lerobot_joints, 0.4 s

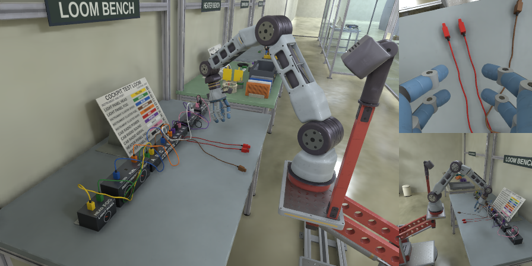R joints 28 33 96 -2 75 -104, 704 -231 148, -37 15 -92, 23 97 7, 41, tips 18 -29 147, 18 28 146, -18 29 146, -18 -29 146. Torso joints 415. Base. Camera 421 1015 679, 27 -86 -44, -94 -33 4
{"j1.pos": 27.5, "j2.pos": 32.7, "j3.pos": 95.6, "j4.pos": -2.2, "j5.pos": 75.1, "j6.pos": -103.7, "grip.pos": 33, "thumb_x.pos": 18.4, "thumb_y.pos": -28.8, "thumb_z.pos": 146.8, "index_x.pos": 18.4, "index_y.pos": 28.5, "index_z.pos": 146.3, "middle_x.pos": -18.4, "middle_y.pos": 28.7, "middle_z.pos": 146.5, "ring_x.pos": -18.4, "ring_y.pos": -29.1, "ring_z.pos": 146.4, "t1.pos": 415.2, "forward.pos": 0.0, "left.pos": 0.0, "turn_left.pos": 0.0}

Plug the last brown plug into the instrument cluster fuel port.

{"j1.pos": 22.6, "j2.pos": 34.0, "j3.pos": 103.6, "j4.pos": -0.5, "j5.pos": 81.7, "j6.pos": -94.8, "grip.pos": 33, "thumb_x.pos": 18.4, "thumb_y.pos": -29.3, "thumb_z.pos": 146.7, "index_x.pos": 18.4, "index_y.pos": 28.6, "index_z.pos": 146.2, "middle_x.pos": -18.4, "middle_y.pos": 28.6, "middle_z.pos": 146.4, "ring_x.pos": -18.4, "ring_y.pos": -28.6, "ring_z.pos": 146.3, "t1.pos": 415.1, "forward.pos": 0.0, "left.pos": 0.0, "turn_left.pos": 0.0}
